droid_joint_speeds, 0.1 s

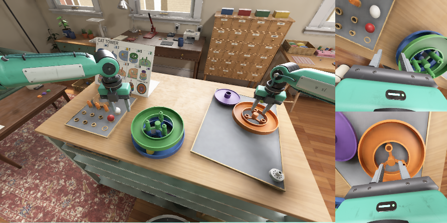R joints 95 61 -104 85 -87 80 -130, 628 -462 71, 1 1 -100, -44 -90 -2, 42. L joints 105 43 -106 106 98 -82 60, 569 202 139, 0 0 -100, 0 -100 0, 52. Torso joints 627. Base. Camera 137 -1 560, 70 0 -71, 0 -100 0

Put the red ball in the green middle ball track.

[0.00, 0.00, 0.00, 0.00, 0.00, 0.00, 0.00, 0.62, -0.12, 0.23, -0.11, -0.31, -0.11, 0.10, -0.53, 0.52, -0.001, 0.000, 0.000, 0.00]
